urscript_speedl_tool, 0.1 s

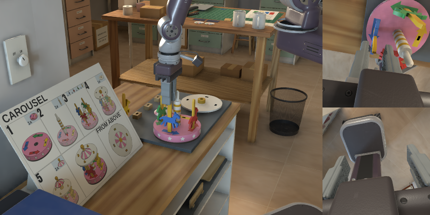R 602 434 1600, 0 100 0, 88 0 47, 94. L 21 504 1154, -1 100 0, 43 0 90, 24. Base. Camera 1422, 0 42 91, 100 1 0

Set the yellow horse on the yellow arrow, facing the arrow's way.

speedl(in_tool([0.000, 0.000, 0.000, 0.00, 0.00, 0.00]), a=5) # right
rq_move(0) # right
speedl(in_tool([0.165, 0.104, -0.050, 0.03, 0.02, -1.41]), a=5) # left
rq_move(189) # left
set_base([0.000, 0.000, 0.00])
